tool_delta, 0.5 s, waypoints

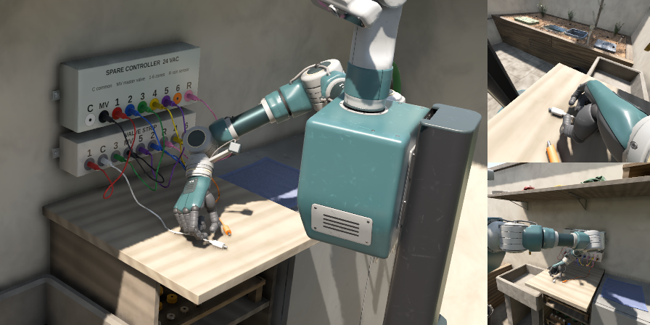R 1 845 1598, 41 88 -24, -50 -1 -87, 10, tips 17 29 106, 17 65 108, 7 43 74, -10 40 66, -22 39 60. Base. Camera 864, 3 38 92, 100 -9 0

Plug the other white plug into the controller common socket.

R506495525498500506499t500501500i500499500m500500500r500500500l500500500 B500500500
